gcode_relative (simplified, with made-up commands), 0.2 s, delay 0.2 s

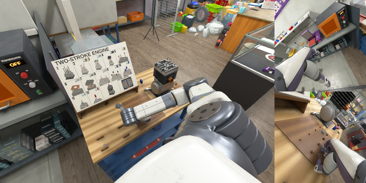R 370 -345 1, 0 -2 -100, 6 -100 2, 15, tips 17 26 106, 17 68 107, 6 43 74, -10 40 66, -21 39 60. L 394 467 515, 0 0 -100, -100 0 0, 96, tips 15 12 123, 21 -106 124, 4 -106 125, -13 -107 122, -28 -104 102. Base. Head -44 47. Camera 107 -55 686, 49 -48 -73, -70 -72 0

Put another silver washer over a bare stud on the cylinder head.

T1 G91 G1 X0.0 Y0.0 Z0.0 A0.0 B0.0 C0.0 S8.2
T1 M100 (index) 0.0 -2.8 -0.6
